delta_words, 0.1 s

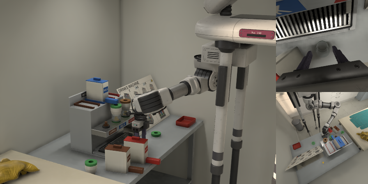R 16 822 1898, 0 100 0, 46 0 89, 68. Base. Camera 878, 0 28 96, 100 0 0

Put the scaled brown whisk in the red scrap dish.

R left 11 up 50 near 12 tipaway 0 close 34
